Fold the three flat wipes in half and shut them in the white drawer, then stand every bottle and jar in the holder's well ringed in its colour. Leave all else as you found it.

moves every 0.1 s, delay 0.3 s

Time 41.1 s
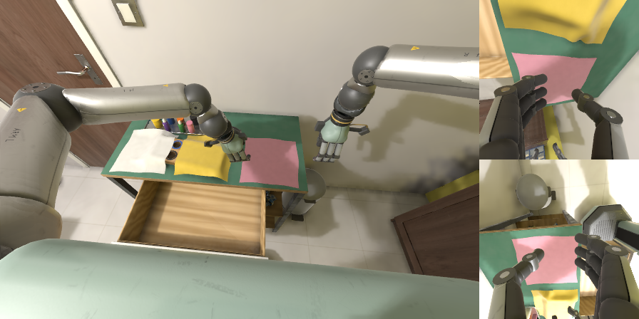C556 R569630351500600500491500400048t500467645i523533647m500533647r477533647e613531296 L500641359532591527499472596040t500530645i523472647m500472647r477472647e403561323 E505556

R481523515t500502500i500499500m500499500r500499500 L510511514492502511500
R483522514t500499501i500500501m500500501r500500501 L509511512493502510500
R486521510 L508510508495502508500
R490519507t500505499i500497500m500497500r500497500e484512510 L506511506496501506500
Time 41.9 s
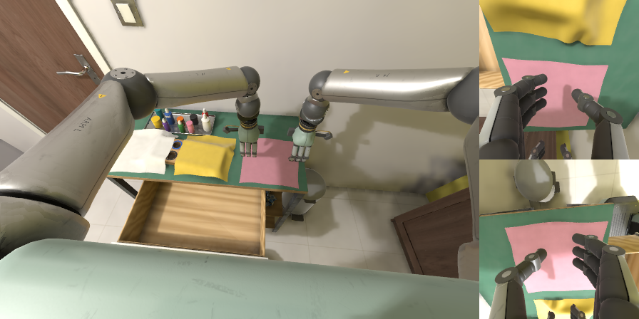C556 R554651363500600500490500401038t500472644i523528647m500528647r477528647e594544311 L508652368505600504510496599040t500530645i523472647m500472647r477472647e443559330 E505556

R497515501 L502514501499500502500e518506496
R497513500t500499500 L501512500
R497510500 L500510499499500501500
R498507500 L500508499499500501500
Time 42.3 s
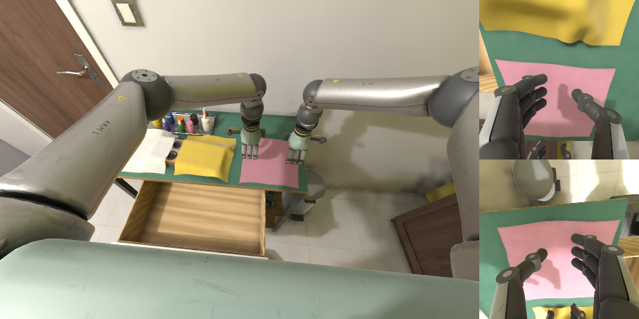C556 R553658365500600500490500401039t500471645i523527646m500527646r477527646e591548313 L509658369501600501510499599040t500530645i523472647m500472647r477472647e451559329 E505556

R499504500 L500504499
hold
hold
hold
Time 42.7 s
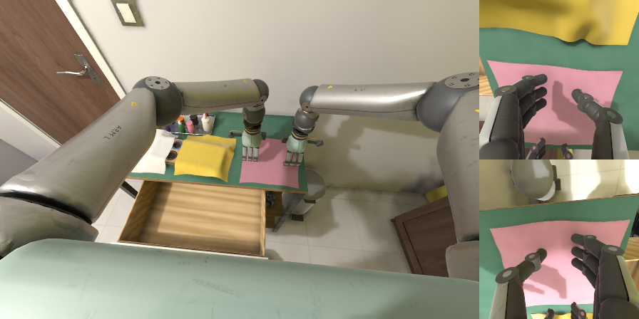C556 R553662365500600500490500401039t500471645i523527647m500527647r477527647e590551313 L510662370500600500510500599040t500530645i523472647m500472647r477472647e454561328 E505556

hold
hold
L498499499
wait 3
R500501498 L499502497
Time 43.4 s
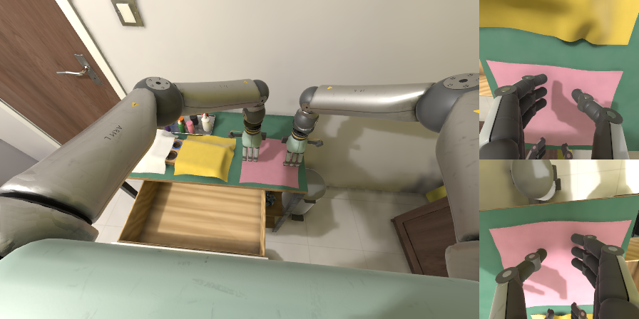C556 R553662365500600500490500401039t500471645i523527647m500527647r477527647e590551313 L510662370500600500510500599040t500530645i523472647m500472647r477472647e454562328 E505556

R500504498 L498505496
R501506498 L497507496
R501506498 L497508496
R501505498 L498507496
R501505498 L498506497
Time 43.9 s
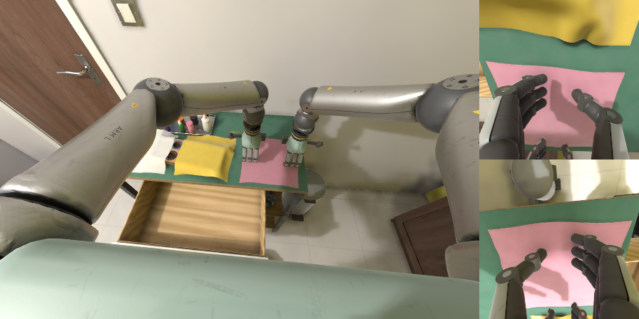C556 R553663365500600500490500401039t500471645i523527647m500527647r477527647e590552313 L509663369500600500510500599040t500530645i523472647m500472647r477472647e454563328 E505556

R501504499 L499505498
R500503499 L499504499
R499503499 L499502499
R499503498 L499502498
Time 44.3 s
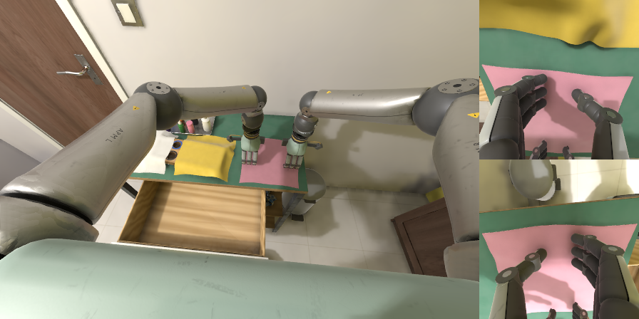C556 R554666364500600500490500401039t500471645i523527647m500527647r477527647e590554313 L509667368500600500510500599040t500530645i523472647m500472647r477472647e453565328 E505556

R499503498 L499502498
R499504499i500501500m500501500r500501500 L499502499
Lm500499500
Ri500501501 Li500499500
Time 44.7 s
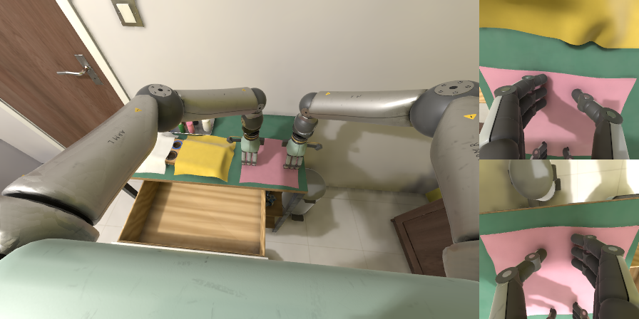C556 R554667365500600500490500401039t500470645i523527646m500527646r477527646e589554314 L509668368500600500510500599039t500530645i523473646m500473647r477472647e454565328 E505556

Ri500501501r500501501 L499502499
Rm500501501 Li500498501
Rt500501500i500500501m500499501r500500501 Lt500498500i500500501m500501500r500502500
R499503498t500503499i500499500m500499500r500499500 Lt500496499
R499502498t500510497i500496499m500496499r500495499 L499501499t500490497i500504499m500504499r500505499
R499501499t500519494i500491498m500491498r500491498 Lt500482494i500508498m500509498r500509498
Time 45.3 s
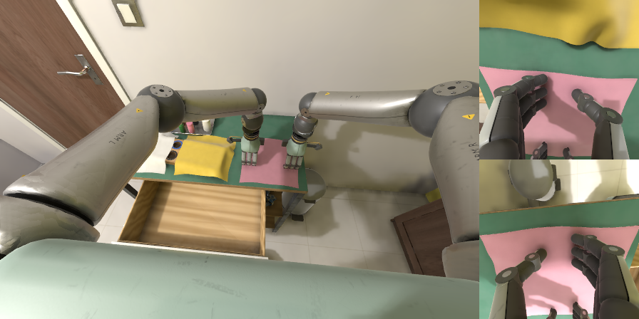C556 R554667365500600500490500401039t500471645i523527646m500527646r477527646e589554314 L509668369500600500510500599039t500530645i523473646m500473646r477473647e454565328 E505556

Rt500524491i500487497m500487497r500487497 Lt500478492i500512497m500512497r500513497
Rt500519493 Lt500484495m500510498
Rt500489505i500503502m500503502r500503502 Lt500510504i500498502m500496502r500496502
Rt500483507i500508503m500507503r500508503
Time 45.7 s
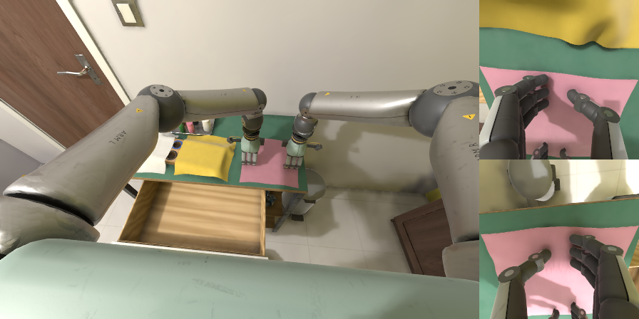C556 R554667365500600500490500401017t500486640i523520645m500520645r477521645e589554314 L509668368500600500510500599017t500515641i523478645m500480645r477480645e454565328 E505556

Rt500485506i500506503m500506502r500507503 Lt500513505i500494503m500495502r500495502
Ri500504502m500504501r500505502 Li500495502m500497501r500497501
Rt500500501i500501501m500500501r500501501 Lt500500501i500498502m500500501r500500501
Rm500500501 Lt500498500i500499501
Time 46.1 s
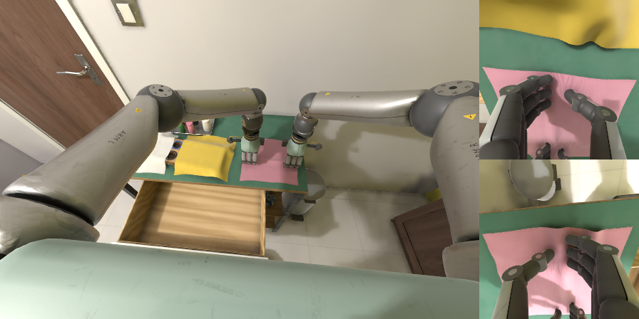C556 R554667365500600500490500401021t500481643i523520646m500520646r477520646e589554313 L509668368500600500510500599022t500520643i523480646m500480646r477480646e454565328 E505556

Rt500507498i500498499m500497499r500497499 Lt500491497i500503499m500504499r500504499
Rt500501500i500499500m500499500r500499500 Lt500484495i500507498m500508498r500508498
Rt500504499i500499500m500498500r500498500 Lt500487495
Rt500506498i500497500m500496499r500496499 Lt500505502i500498501m500498501r500498501
Rt500511496i500495499m500494499r500494499 Lt500508504i500497502m500497502r500497502
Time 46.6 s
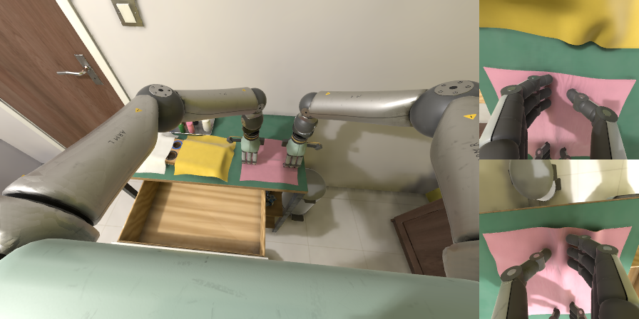C556 R554667365500600500490500401021t500481644i523519646m500520646r477519646e589554314 L509668368500600500510500599019t500518643i523482646m500481646r477482646e454565328 E505556

Rt500515494i500492498m500491498r500491498 Lt500508504i500498502m500497502
Rt500515493i500490497m500491497r500491497 Lt500503502m500499501r500500501
Rt500513494i500490497m500491497r500492497 Li500498501
Rt500507498i500494499m500494499r500495499 Lt500493498i500502499m500503499r500503499
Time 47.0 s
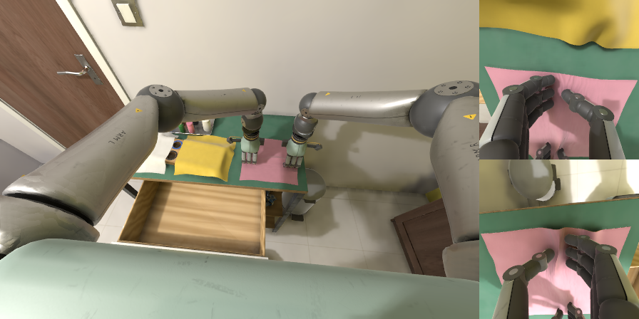C556 R554667365500600500490500401013t500485642i523517646m500517645r477516645e589554314 L509668369500600500510500599013t500515643i523484645m500484646r477485646e454565328 E505556

Rt500503500i500498500m500495499r500498500 Lt500487495i500506498m500507498r500507498
Ri500499501r500499501 Lt500481492i500509497m500510497r500510496
Rm500494499 Lt500482491i500510496m500510496r500511496
Rt500505498i500497500m500493498r500498500 Lt500486493i500509497m500508497r500509497
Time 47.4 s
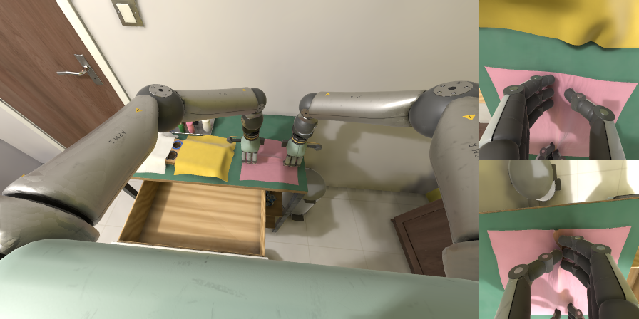C556 R554667365500600500490500401000t500496639i523507643m500512645r477507643e589554314 L509668368500600500510500599012t500515644i523485646m500485646r477485646e454565328 E505556

Rt500509497i500495499m500491498r500496499 Lt500490495i500507498m500508497
Rm500491497 Lt500511506i500492504m500497502r500493504
Rt500508497 Lt500511507i500494505m500500502r500492505
Rt500507497i500499500m500490497r500498500 Lt500503503i500495503m500500501r500496503
